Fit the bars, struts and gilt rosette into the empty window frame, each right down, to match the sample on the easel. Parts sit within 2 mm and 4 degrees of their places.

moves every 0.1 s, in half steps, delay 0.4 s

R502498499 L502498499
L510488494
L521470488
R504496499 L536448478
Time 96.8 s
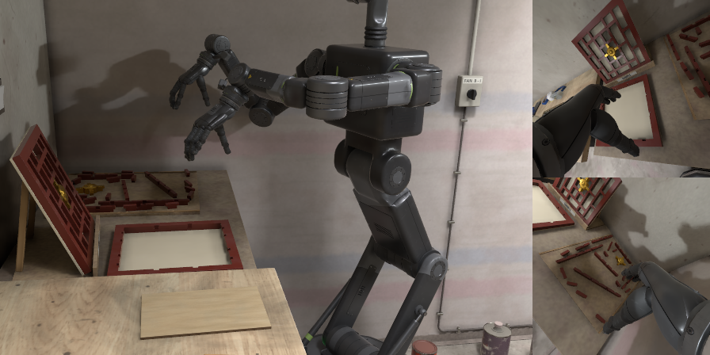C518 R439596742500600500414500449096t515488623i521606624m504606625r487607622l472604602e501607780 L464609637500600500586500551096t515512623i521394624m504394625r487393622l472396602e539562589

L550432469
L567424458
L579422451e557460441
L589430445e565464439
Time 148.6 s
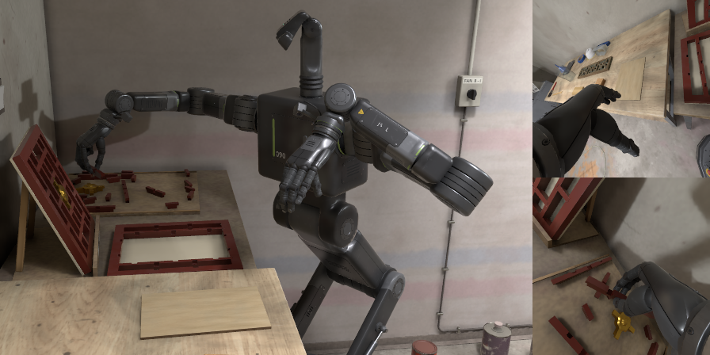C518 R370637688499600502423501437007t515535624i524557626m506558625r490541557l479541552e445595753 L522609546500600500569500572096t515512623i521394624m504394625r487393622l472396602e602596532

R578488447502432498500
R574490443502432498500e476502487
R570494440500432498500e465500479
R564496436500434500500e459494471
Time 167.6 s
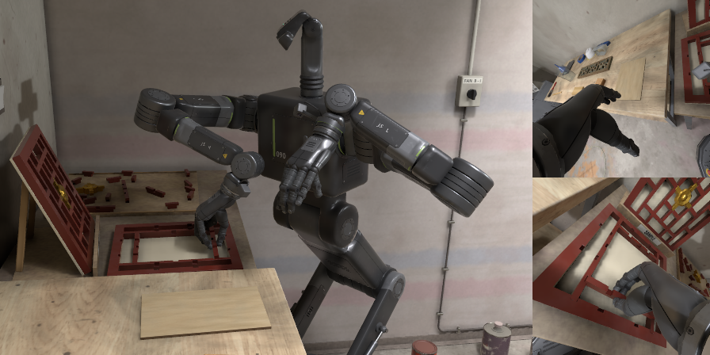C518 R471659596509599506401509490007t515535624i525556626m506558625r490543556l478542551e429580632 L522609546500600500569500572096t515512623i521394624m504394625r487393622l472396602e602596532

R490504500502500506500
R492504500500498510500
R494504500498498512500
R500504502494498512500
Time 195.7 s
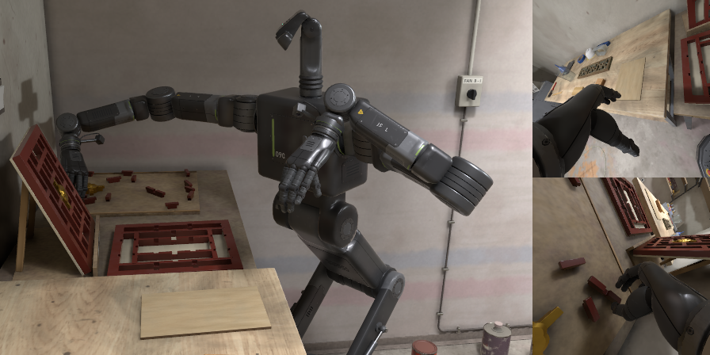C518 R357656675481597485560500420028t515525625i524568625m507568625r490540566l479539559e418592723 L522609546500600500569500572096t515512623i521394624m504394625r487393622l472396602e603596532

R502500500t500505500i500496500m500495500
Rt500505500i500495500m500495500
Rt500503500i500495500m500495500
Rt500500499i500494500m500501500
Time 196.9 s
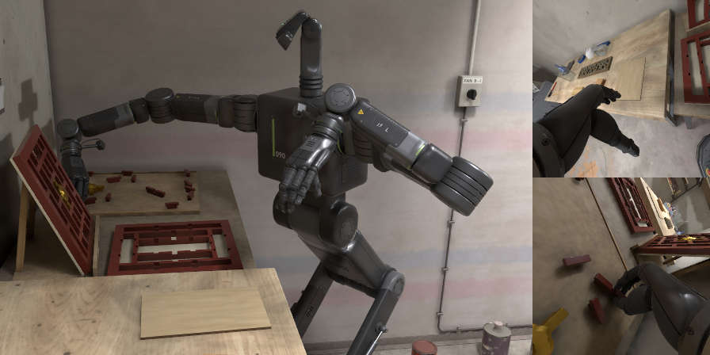C518 R357661675481597485560500420007t515537624i524559626m506559626r490540564l479539557e418594723 L522609546500600500569500572096t515512623i521394624m504394625r487393622l472396602e603596532

R560446452502480500500m500495498l500500498
R586452431502472500500r500501497l500501498
R599464419502468500500t501510497l500501498
R607474414502466500500t501511497e500490506
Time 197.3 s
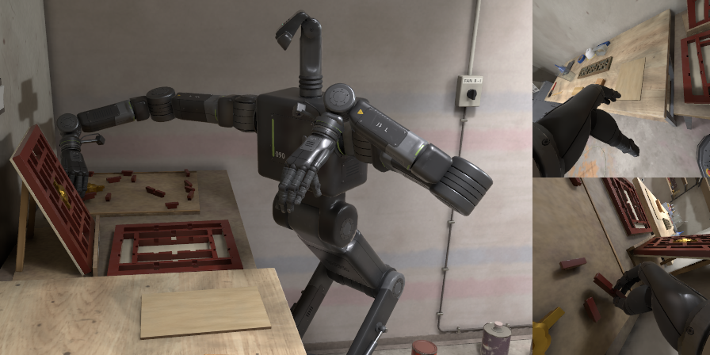C518 R357655675481597485560500420007t515536625i524559626m506559626r490540560l479540555e418593724 L522609546500600500569500572096t515512623i521394624m504394625r487393622l472396602e603596532

R609482412502464498500t501512496i499494498m499494497r499501499l500501499e496488494
R609486414502464498500t501514496m499493497l500501499
R609490412502464498500r500501499
R607490412502466500500r500502499
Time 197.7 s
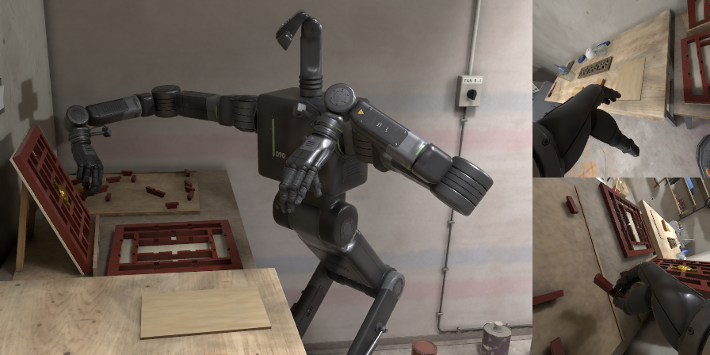C518 R374647661483597484574501433008t515536625i524559625m507559626r490541557l479541552e421591729 L522609546500600500569500572096t515512623i521394624m504394625r487393622l472396602e603596532

R607494414502466500500
R609496414502464500500t501511496m500494497e472488441
R607498414500464498500t501510497i499495499e472484433
R607500414500466498500m500495498e471482421
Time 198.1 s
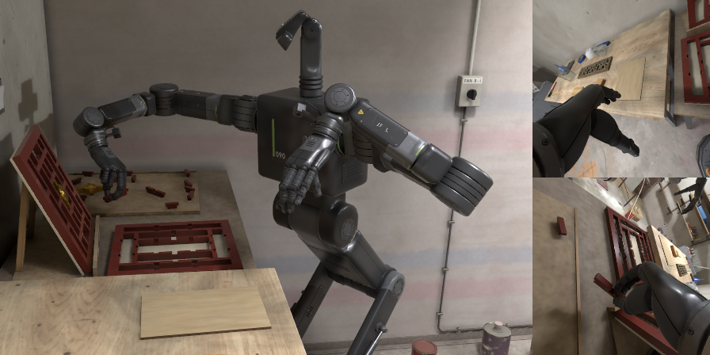C518 R395645645488598482588502452007t515537625i524559625m506559625r490542556l478542551e419589726 L522609546500600500569500572096t515512623i521394624m504394625r487393622l472396602e602596532

R607502414502466500500t501511496
R609504412502464500500t501510496
R609506414502464500500t501510497e480494387
R607512416500466500500e488496382
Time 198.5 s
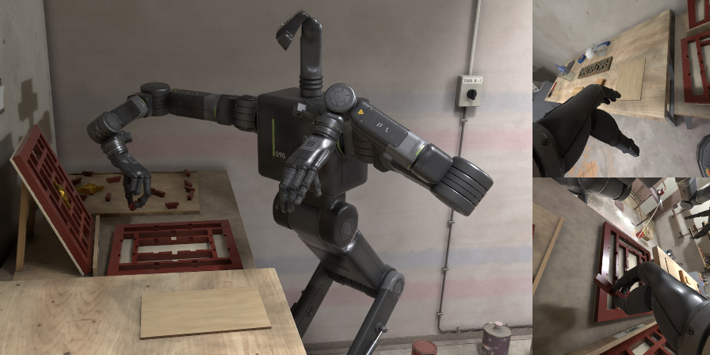C518 R416645628492598481597503474008t515536625i524559626m507559625r490543556l478542551e414587715 L522609546500600500569500572096t515512623i521394624m504394625r487393622l472396602e602596532

R603516418500466502500t501512497i498494498m499494498e498494374
R597524423500468502500t501513495m499493497e504504380
R586528433500472500500t501512496m499494497e512510388
R557536458500482500500t501513495m500494497
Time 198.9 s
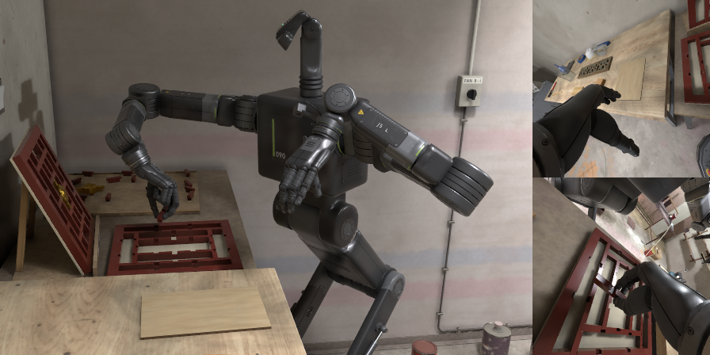C518 R437646611496598481600504498008t515536624i524559626m507559625r490543556l478542551e409585695 L522609546500600500569500572096t515512623i521394624m504394625r487393622l472396602e602596532

R527534479t501511497
R508526496498498500500t500510497i500495498m500495498
R502510502m500496498
hold
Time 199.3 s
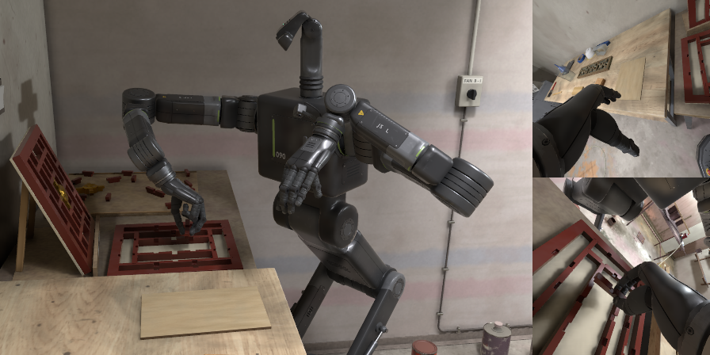C518 R455651597499598482598504518007t515536624i523559626m506558625r490543556l478542551e410586671 L522610546500600500569500572096t515512623i521394624m504394625r487393622l472396602e602596532

hold
hold
hold
hold
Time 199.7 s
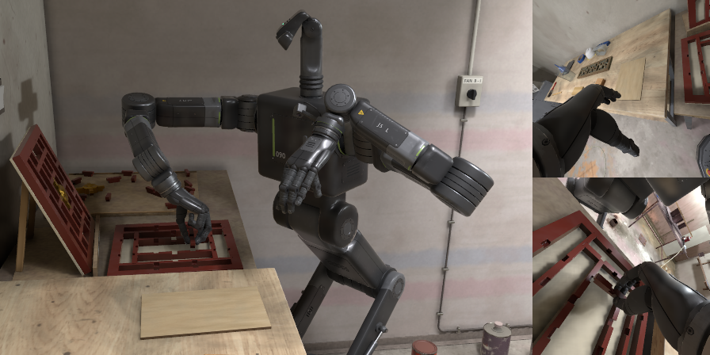C518 R457655595499598481598505520008t515536625i524559625m507559625r490543556l478542551e411588666 L522609546500600500569500572096t515512623i521394624m504394625r487393622l472396602e603596532

R498498504
R498498506
hold
hold
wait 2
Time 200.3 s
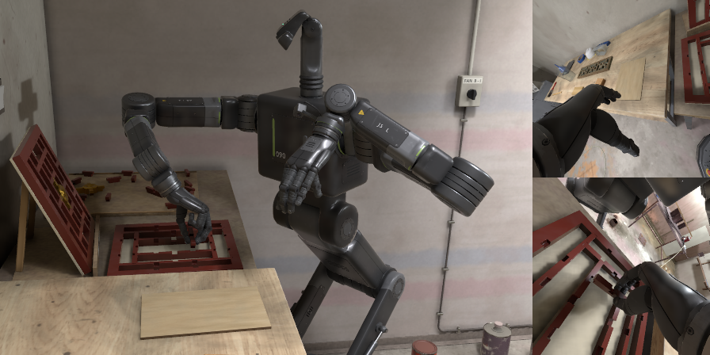C518 R457655595499598481598505520008t515536625i524559625m507559625r490543556l478542551e411588666 L522609546500600500569500572096t515512623i521394624m504394625r487393622l472396602e603596532

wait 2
R496496502500502502500
R494496500500504502500
R496502500500504502500
R498512502
R500514502
R500510502
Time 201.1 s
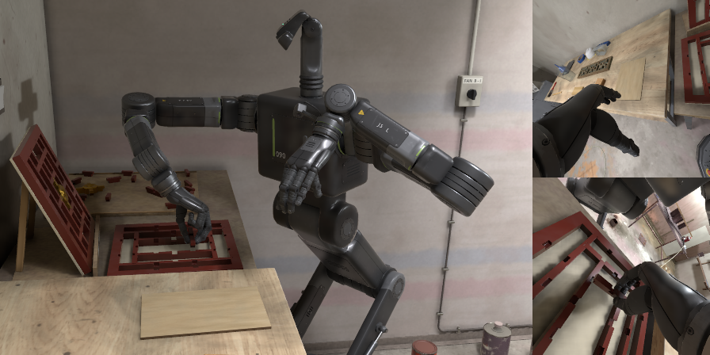C518 R457655596499598481598505520008t515536625i524559625m507559625r490543556l478542551e411588667 L522609546500600500569500572096t515512623i521394624m504394625r487393622l472396602e603596532

R500506498498500500500
R502504498496500500500
R502506500492500498500
R502506504490502498500
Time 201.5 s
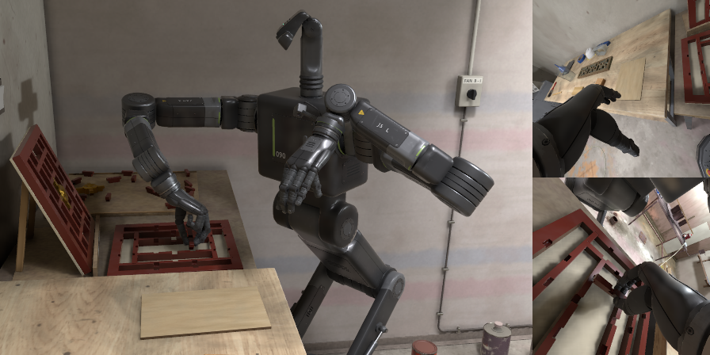C518 R456657595498598481598506518008t515536625i524559625m507559625r490543556l478542551e411589667 L522609546500600500569500572096t515512623i521394624m504394625r487393622l472396602e603596532

R502506506
R504502506498500500500
R506504504502500496500t502510497
R506504504502502492500
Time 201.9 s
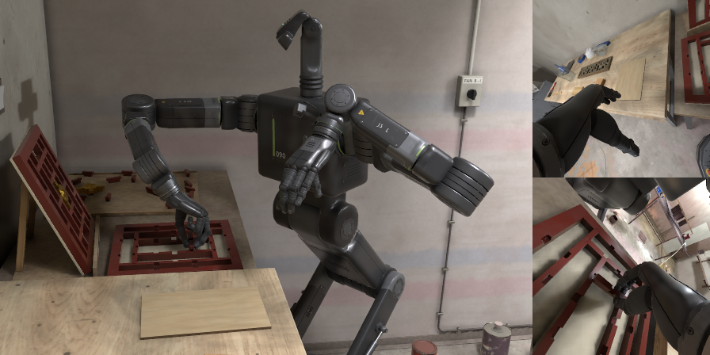C518 R457658595498598479598506518008t515536625i524559625m507559625r490543556l478542551e410590667 L522609546500600500569500572096t515512623i521394624m504394625r487393622l472396602e603596532

R500506502502502488500
R494508502502500486500
R494508502
R498506502500500496500
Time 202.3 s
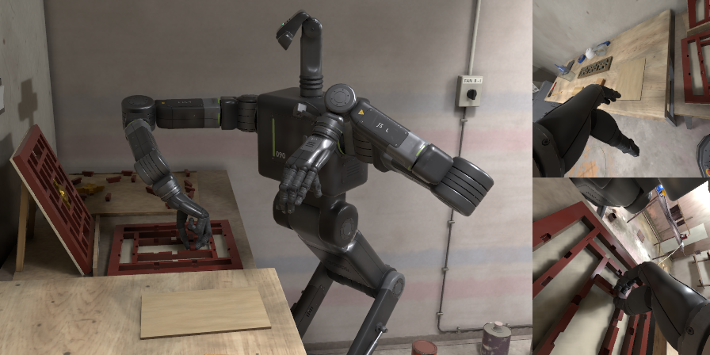C518 R457659595499597476598505517008t515536625i524559625m507559625r490543556l478542551e410591669 L522609546500600500569500572096t515512623i521394624m504394625r487393622l472396602e603596532

hold
Rt501512496i499494498m499494498
R498500502t501510497i499495499m499495499
hold
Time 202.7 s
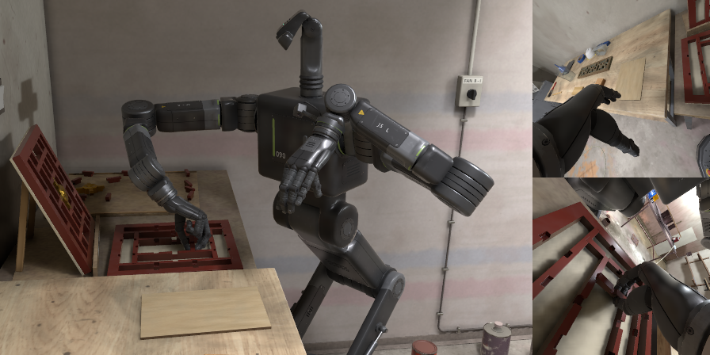C518 R457661595507597478599497516008t515536625i524559625m507559625r490543556l478542551e410595670 L522609546500600500569500572096t515512623i521394624m504394625r487393622l472396602e603596532

Ri499495498m500495498
Rt501505499i499497499m500497499
Rt500501500i500500499m500500499
R500498502t500499500i500501500m500501500
R500496500t500499500i500502500m500502500
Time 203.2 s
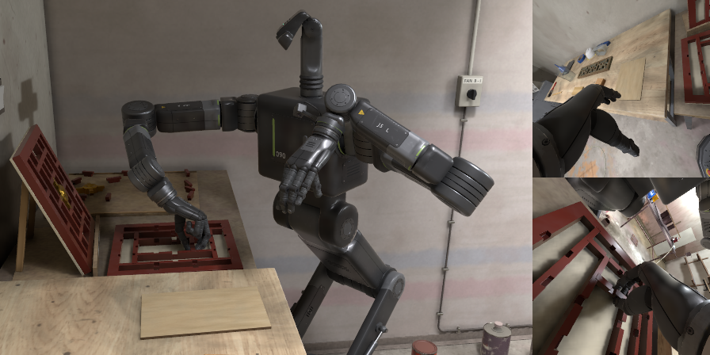C518 R457661595507597477599497516008t515536625i524559626m506559626r490543556l478542551e410595670 L522609546500600500569500572096t515512623i521394624m504394625r487393622l472396602e603596532

Rt500498499i500502500m500502500e500492498
Rt500497500i500503500m500503500
R498484504t500491500i500508500m500508500r500499504l501498502
R498464508500504500500t500492500i500507500m500507500l501497503
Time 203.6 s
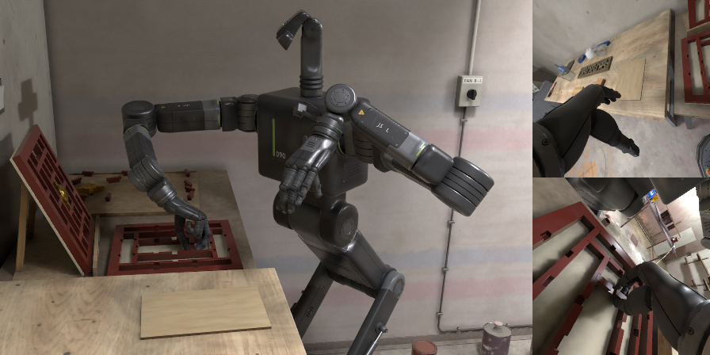C518 R457661595506597477599497516010t515534625i524560625m506560625r490543556l478542551e410595670 L522609546500600500569500572096t515512623i521394624m504394625r487393622l472396602e603596532

R489448528502516500500r500498507l500498505
R478446559504536500500m500501500r500500504e489464592
R465452587504552500500r500501503e495462632
R458462604506562500500r500500502l501500502
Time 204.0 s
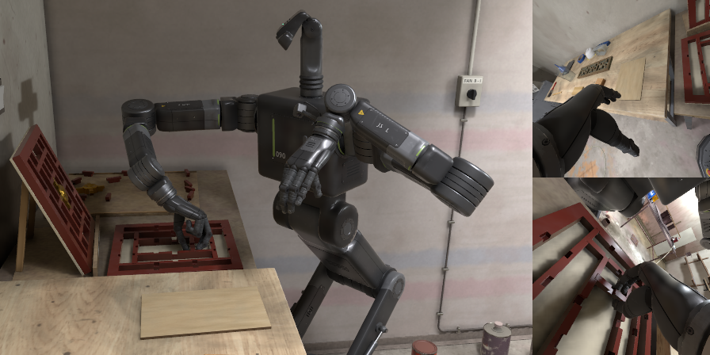C518 R457660595506597477599497516022t515529625i524566625m506566625r490542558l479541552e410594670 L522609546500600500569500572096t515512623i521394624m504394625r487393622l472396602e603596532

R454470610506566500500
R456480610508568498500l500500502
R458484608506568498500r500499501l500500502
R456486608506568498500
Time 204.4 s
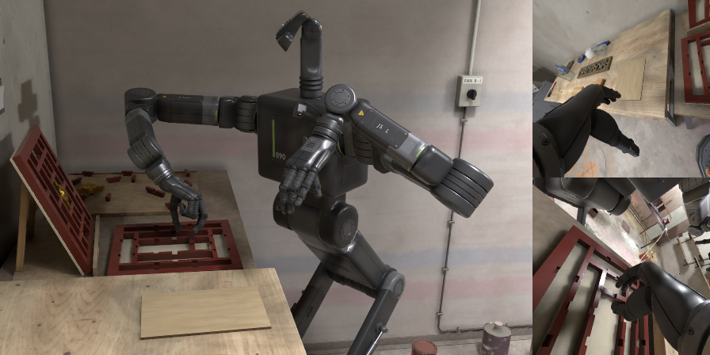C518 R452650607500598479600498491028t515525624i524568625m506568625r490542563l478539556e408588685 L522609546500600500569500572096t515512623i521394624m504394625r487393622l472396602e602596532

R456490608506566498500r500499501
R454492608508568496500
R454494606506568494500r500500501e614540620
R452494606506568494500e624546608
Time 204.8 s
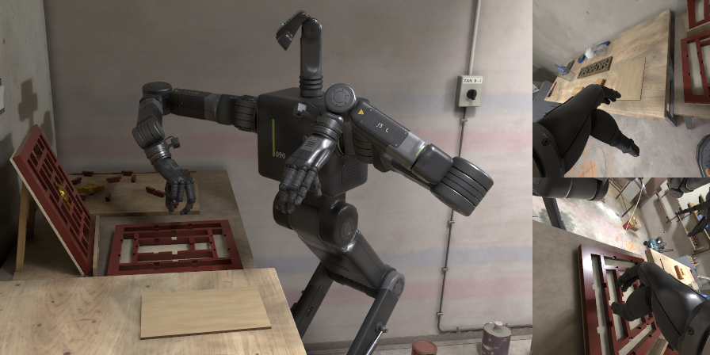C518 R443646628493598484585498447028t515525624i524568625m506568625r490541565l478539559e415587718 L522609546500600500569500572096t515512623i521394624m504394625r487393622l472396602e603596532

R454496606506566496500e627546592
R454498606506566496500e622538568
R452502606504566494500e622526558
R452504606504568494500e616522542
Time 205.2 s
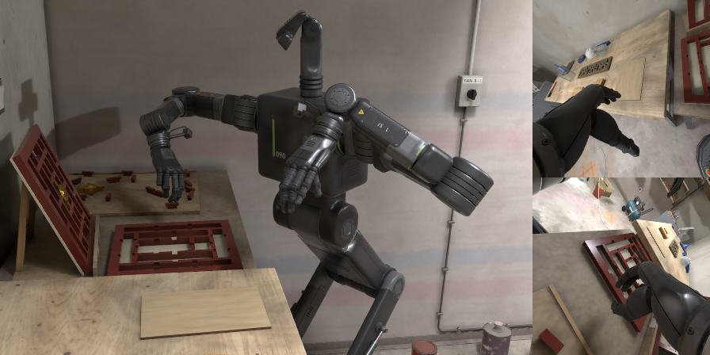C518 R434645650491599491553498415028t515525624i524568625m506568625r490540566l479539559e435594745 L522609546500600500569500572096t515512623i521394624m504394625r487393622l472396602e603596532

R450506606502568494500e609518532
R450506606502568494500e599508525
R452512606502566492500e583502515
R452514606500566494500e576504507
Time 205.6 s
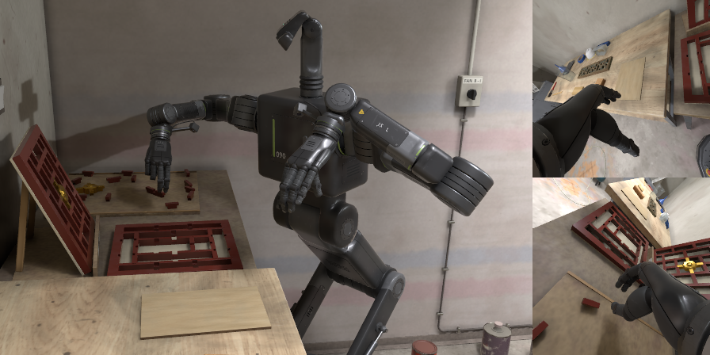C518 R425645671492600497511498401028t515525624i524568625m506568625r490540566l479539559e459602760 L522609546500600500569500572096t515512623i521394624m504394625r487393622l472396602e602596532

R453520602500564494500e564504508
R459526591500558496500e552502504
R470530565500542498500e532504501
R481536539500526498500e520506501
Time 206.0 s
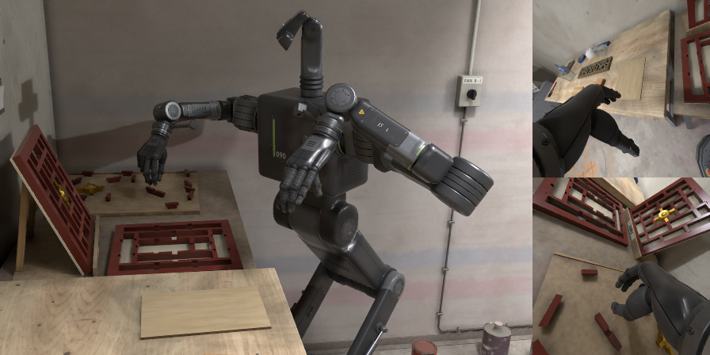C518 R416647692497600501466499406028t515525624i524568625m506568625r490540566l479539559e479604765 L522609546500600500569500572096t515512623i521394624m504394625r487393622l472396602e602596532

R490530514e508508496
R496516502
hold
hold
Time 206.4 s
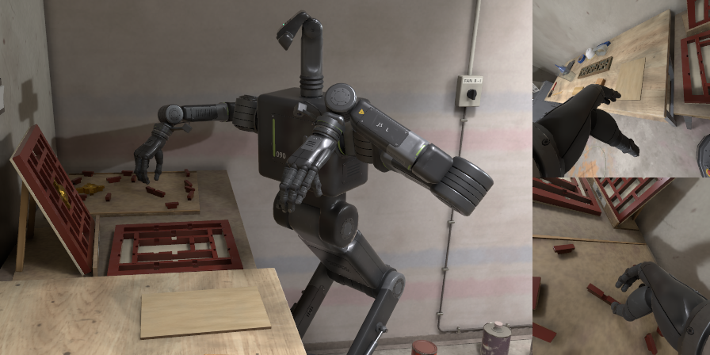C518 R409652708500600500435500424028t515525624i524568625m506568625r490540566l479539559e489605766 L522609546500600500569500572096t515512623i521394624m504394625r487393622l472396602e602596532

hold
hold
R500500496
R500500494
hold
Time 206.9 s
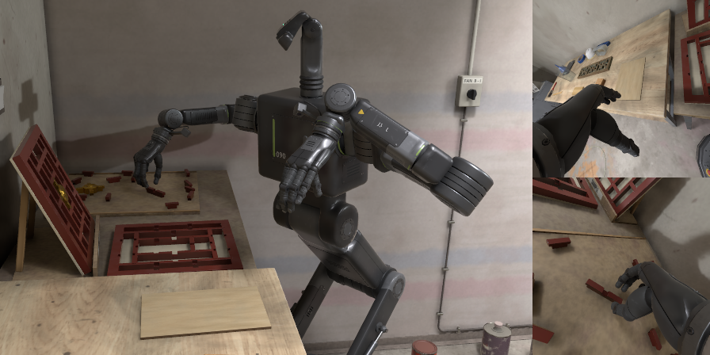C518 R408655709500600500434500425028t515525624i524568625m506568625r490540566l479539559e490606766 L522609546500600500569500572096t515512623i521394624m504394625r487393622l472396602e602596532

hold
hold
R502514498500502500500t500505500i500496500m500495500
R504530498
R504530498t500505500i500496500m500495500
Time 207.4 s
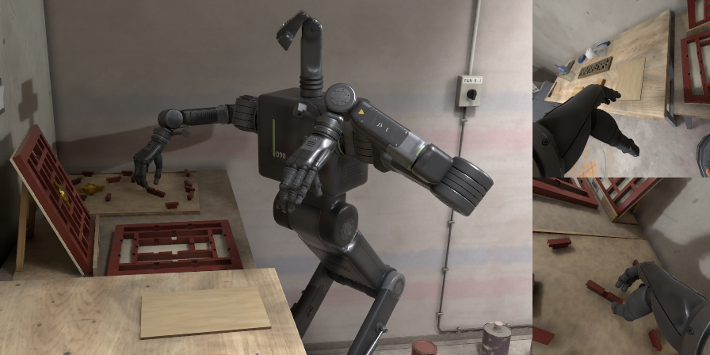C518 R408656709500600500434500425028t515525624i524568625m506568625r490540566l479539559e489606766 L522609546500600500569500572096t515512623i521394624m504394625r487393622l472396602e602596532

R502518498t500504500i500496500m500495500
Rt500504500i500496500m500495500
Rt500504500i500495500m500495500
Rt500504500i500495500m500495500
Rt500505500i500495500m500494500
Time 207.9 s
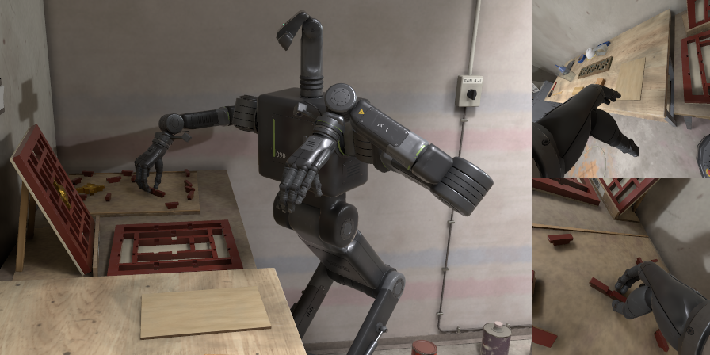C518 R409660709500600500433500426019t515530624i524565625m506564625r490540566l479539559e490606766 L522609546500600500569500572096t515512623i521394624m504394625r487393622l472396602e602596532

Rt500500499i500495500m500500499
Rt500506498i499498499m500498498r500500499
Rt501511496i499497498m500496497r500500497l500500498
Rt502516495i499496498m499493497l501500497
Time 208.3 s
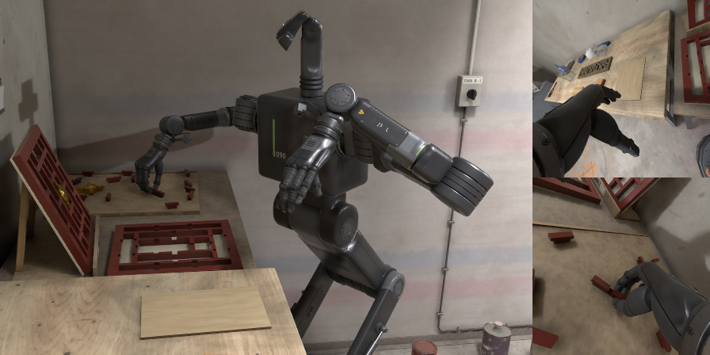C518 R409661709500600500433500426010t515534625i524559625m506558626r490540566l479539559e490607766 L522609546500600500569500572096t515512623i521394624m504394625r487393622l472396602e602596532

R498494498t502514496r500500497
R498486498r500500497l501501497
R500470496t501512496i499494497r500500497
R502456490500496500500m500493497r500500497l500500498e500494502
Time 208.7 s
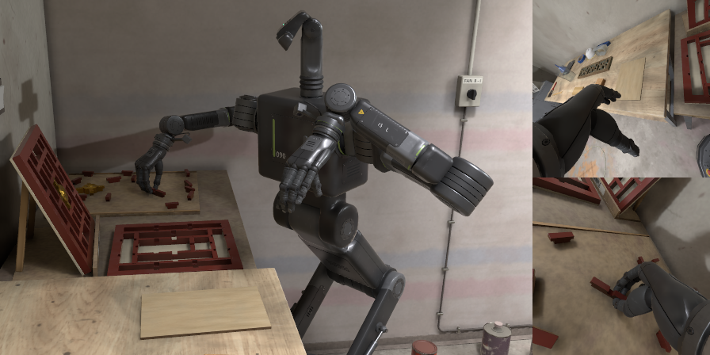C518 R409661709500600500433500426008t515534624i524558625m507558625r490540565l479539559e490607766 L522609546500600500569500572096t515512623i521394624m504394625r487393622l472396602e602596532

R507448462500478500500i499494498r500500497l500500498e478496501
R514448427500458500500e450492500
R519458401500442498500r500501498l500501498e422492495
R520468389500434498500e404488489
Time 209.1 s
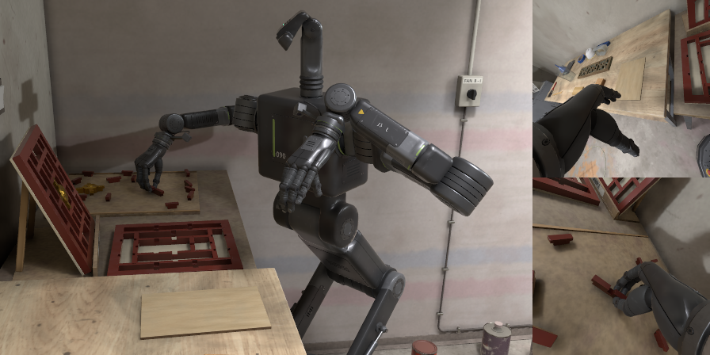C518 R409658709500600500433500426007t515536624i524558625m506557625r490540561l479540555e490606766 L522609546500600500569500572096t515512623i521394624m504394625r487393622l472396602e602596532

R522476385500432498500e391488480
R524482385502430498500r499501499l500501499e381484470
R524488387502432496500e377480460
R522490385500432498500e370476442
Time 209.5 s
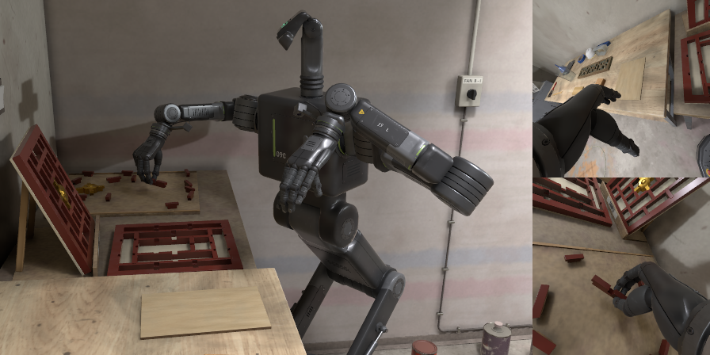C518 R411649698500600500452500412007t515535624i524558625m506557625r490540558l479540553e482604766 L522609546500600500569500572096t515512623i521394624m504394625r487393622l472396602e602596532

R522492383500432498500r500501499
R522492385500432498500
R524496385502432498500
R524496385502434498500
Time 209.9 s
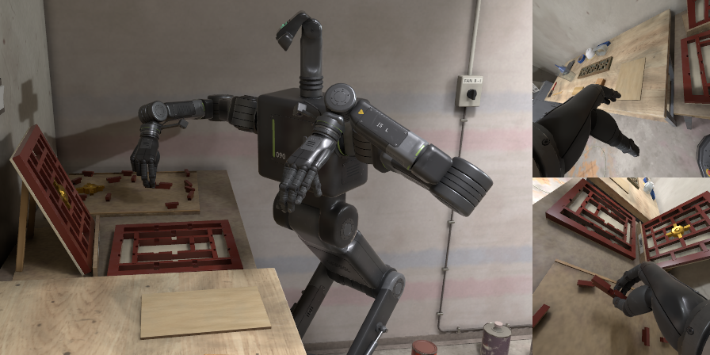C518 R416646676501600502496502400007t515535624i524558625m506557625r490542557l478541552e459601760 L522609546500600500569500572096t515512623i521394624m504394625r487393622l472396602e602597532

R524498385500434500500
R524500385500432500500
R524502387500432500500e423464347
R524502387502432500500e438466338
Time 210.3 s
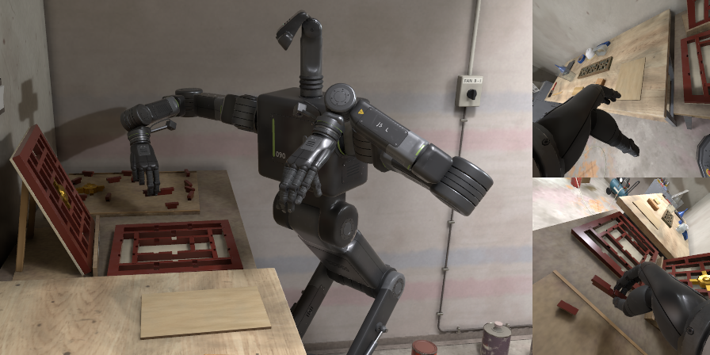C518 R420644654502600503542502409007t515535624i524558625m506557625r490542556l478542551e434594744 L522609546500600500569500572096t515512623i521394624m504394625r487393622l472396602e602596532

R524504387502432500500
R526508385502432502500
R526512387502432502500
R526514387500432502500e506508330
